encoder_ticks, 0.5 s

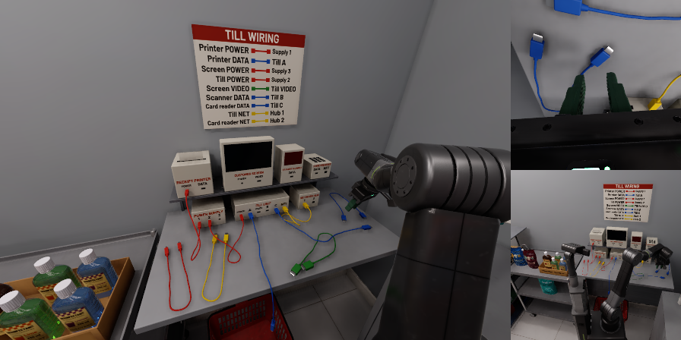R joints -40 34 63 16 69 -51, 524 386 993, 2 36 -93, -100 6 0, 27. Torso joints 350. Base. Head 60 24. Camera -122 82 1426, 46 79 -41, 86 -51 0
1592,2435,2766,2235,2833,1471,27,350,0,0,2048,2727,2321

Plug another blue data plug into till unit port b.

1526,2409,2821,2079,2773,1939,27,350,0,0,2048,2725,2322
